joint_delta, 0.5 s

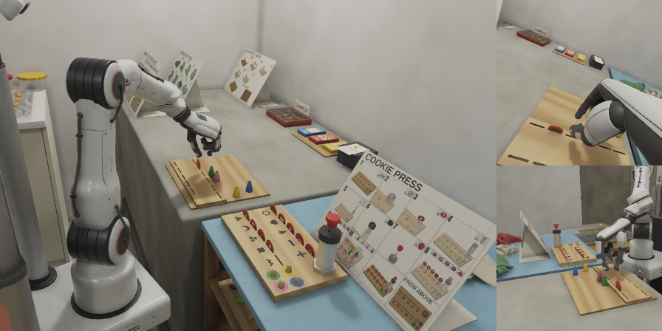R joints -40 4 110 -59 52 81, 573 307 920, 14 18 -97, 92 -40 5, 6, tips 21 47 177, 22 86 178, 9 62 105, -14 57 94, -30 55 84. Torso joints 356. Base. Camera -196 -792 1520, 60 67 -44, 76 -65 6

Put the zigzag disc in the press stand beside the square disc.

R466562457483510536501t500500500i500500500m500500500r500500499l500500500 B500500500
